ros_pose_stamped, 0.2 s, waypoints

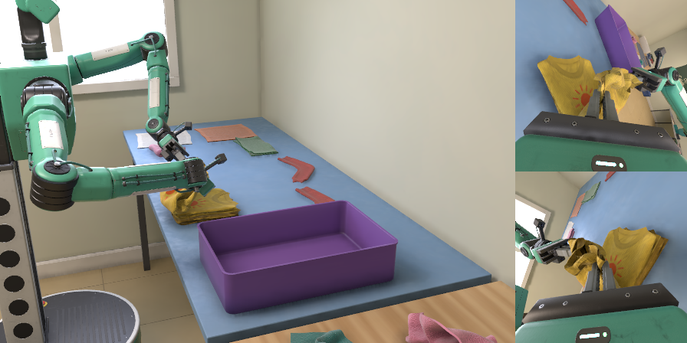R 493 -345 139, 27 85 -45, 55 -52 -65, 7. L 487 -211 142, 32 -83 -45, -51 -55 66, 7. Base. Camera 166 -1900 740, 30 89 -34, 95 -32 -2
right_pose: {position: {x: 0.4927, y: -0.3455, z: 0.1386}, orientation: {x: -0.830, y: -0.187, z: -0.265, w: 0.453}}
right_gripper: {position: 0.0070}
left_pose: {position: {x: 0.4866, y: -0.2115, z: 0.1420}, orientation: {x: 0.835, y: -0.157, z: 0.279, w: 0.447}}
left_gripper: {position: 0.0075}
base: {forward: 0.0000, left: 0.0000, turn_left: 0.000}

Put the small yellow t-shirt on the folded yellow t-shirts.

right_pose: {position: {x: 0.4946, y: -0.3453, z: 0.1374}, orientation: {x: -0.833, y: -0.182, z: -0.260, w: 0.453}}
right_gripper: {position: 0.0067}
left_pose: {position: {x: 0.4883, y: -0.2110, z: 0.1410}, orientation: {x: 0.840, y: -0.151, z: 0.272, w: 0.444}}
left_gripper: {position: 0.0064}
base: {forward: 0.0001, left: 0.0000, turn_left: 0.000}
